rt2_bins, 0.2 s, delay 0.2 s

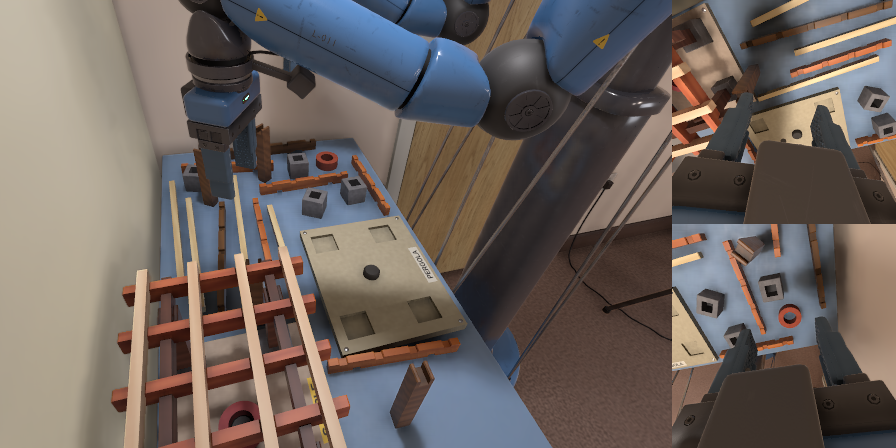R 341 -299 990, 0 1 -100, -4 -100 -1, 61. L 495 30 994, 0 0 -100, -51 -86 0, 61. Base. Camera 515 464 1299, -27 -69 -68, -95 30 8

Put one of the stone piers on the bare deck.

0 130 125 126 128 128 128 90 128 96 128 128 128 128 90 128 128 128
